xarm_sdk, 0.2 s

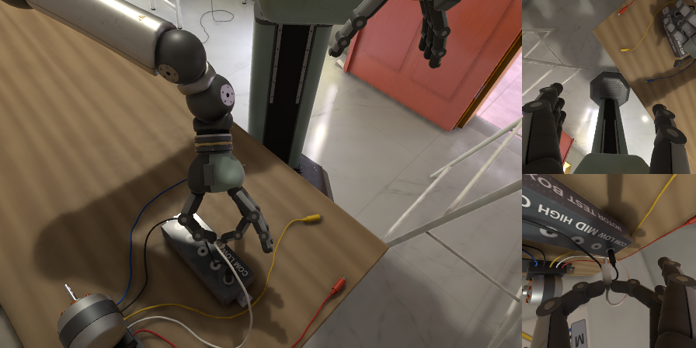R 607 -211 110, 73 6 -68, 6 99 14, 6, tips 0 -14 129, 23 77 145, 0 9 131, -23 77 145. L 409 43 346, 0 0 -100, 0 -100 0, 126, tips 0 76 145, 23 -74 147, 0 -74 147, -23 -74 147. Base. Camera 878 -200 634, -61 10 -78, 7 100 7
right.set_servo_cartesian([607.4, -211.2, 109.6, 167.9, 46.2, 167.9])
right.set_gripper_position(41)
right.move_thumb(0.0, -14.4, 129.2)
right.move_index(23.0, 77.4, 145.5)
right.move_middle(0.0, 9.4, 131.3)
right.move_ring(-23.0, 77.4, 144.7)
left.set_servo_cartesian([408.7, 42.9, 346.0, -179.9, 0.1, 0.1])
left.set_gripper_position(850)
left.move_thumb(0.0, 75.7, 144.9)
left.move_index(23.0, -74.0, 146.6)
left.move_middle(0.0, -74.0, 146.6)
left.move_ring(-23.0, -74.0, 146.6)
base.move(0.0, 0.0, 0.0)

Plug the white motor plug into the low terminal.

right.set_servo_cartesian([614.4, -221.6, 97.3, 176.7, 53.4, 180.1])
right.set_gripper_position(0)
right.move_thumb(0.0, -3.4, 122.2)
right.move_index(23.0, 78.1, 144.7)
right.move_middle(0.0, -6.6, 120.3)
right.move_ring(-23.0, 77.5, 144.6)
left.set_servo_cartesian([408.7, 42.6, 346.0, -179.9, 0.2, 0.1])
base.move(0.2, 0.0, 0.0)
